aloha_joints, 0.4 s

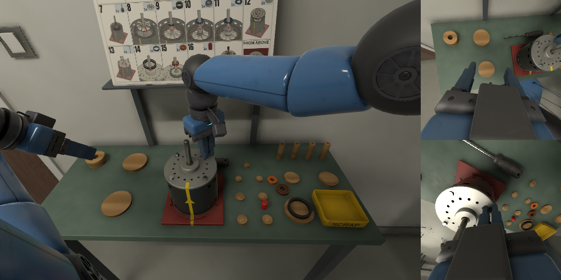R joints -40 39 42 0 -81 8, 511 149 939, 0 0 -100, 53 -85 0, 9. L joints 48 4 103 33 -93 -64, 454 445 1026, 53 -22 -82, -39 -92 0, 66. Torso joints 844. Base. Camera 105 140 1314, 77 -1 -64, -5 -100 -5
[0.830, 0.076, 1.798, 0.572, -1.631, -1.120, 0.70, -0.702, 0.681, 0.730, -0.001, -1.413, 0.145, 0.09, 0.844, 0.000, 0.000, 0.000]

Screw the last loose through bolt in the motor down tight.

[0.830, 0.076, 1.798, 0.572, -1.631, -1.120, 0.70, -0.702, 0.684, 0.724, -0.001, -1.411, 0.633, 0.00, 0.844, 0.000, 0.000, 0.000]
